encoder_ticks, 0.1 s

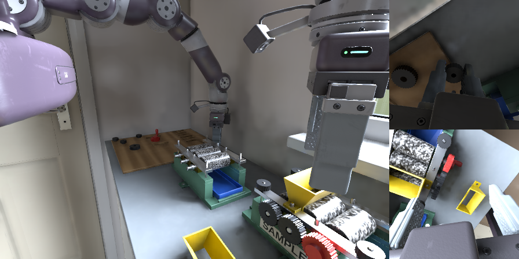R joints 19 25 23 106 1 25 35, 401 -302 211, 0 0 -100, -81 -58 0, 94. L joints -4 83 -5 64 0 38 -36, 574 157 47, -1 0 -100, -65 -76 0, 24. Torso joints 882. Base. Camera 177 -414 304, 45 85 -28, 88 -47 0
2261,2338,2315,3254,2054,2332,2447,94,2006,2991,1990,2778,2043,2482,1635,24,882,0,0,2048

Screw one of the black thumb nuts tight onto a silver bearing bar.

2261,2338,2315,3254,2054,2332,2447,94,1952,2924,2008,2851,2045,2461,1773,14,882,0,0,2048
